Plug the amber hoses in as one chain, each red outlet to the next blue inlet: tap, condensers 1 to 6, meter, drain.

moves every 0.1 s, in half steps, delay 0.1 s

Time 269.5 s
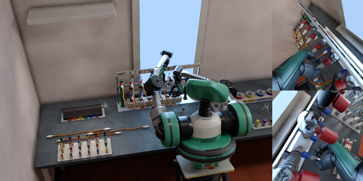C538 R559848682444582502583556502007t513534624i524556625m506557625r490543557l478541552e636801636 L541819679534593487592470527008t515463624i523439625m508441625r490457557l478458551e526774611

R492498518501502503500i494472485 L499500517502500496500t508452467i496526487m497526484r500500499l500500499
R494500519498502519500 L494500519504500480500i499528486
R495504522496500529500 L493502521506500472500t509453468
R494504524497500531500 L494502524507500470500t509453467i496527487
R492502523497500531500 L497500523507498470500
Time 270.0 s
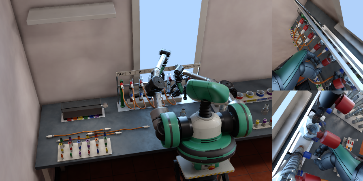C538 R559848683433574501574567500007t513536623i524558626m506559626r490542556l478541551e641804636 L541819680547588489587457526007t514462624i523439625m506440625r490457556l478458551e524776611

R490500522497500527500 L497500521507498475500
R488500521501500507500 L499500522504500495500
R488498521506500485500 L501498522500500515500
R488498521509500475500 L501498522497500527500
R490498522509502474500 L499500522499502528500
